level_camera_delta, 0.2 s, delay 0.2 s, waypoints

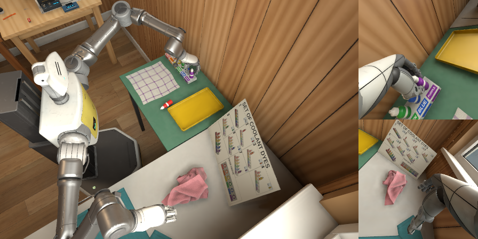R -88 921 89, 0 100 0, 98 0 22, 104, tips 9 -10 133, 25 112 135, 7 113 135, -11 113 131. L 73 1089 908, 0 100 1, -99 0 -13, 18, tips 16 -34 134, 26 -69 135, 7 -68 135, -11 -46 60. Base. Camera 1154, 0 88 47, 100 0 0

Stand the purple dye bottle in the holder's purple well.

R500500500500500500500 L500510500499500500502t500501500i500499500m500499500r500500500 B500500501
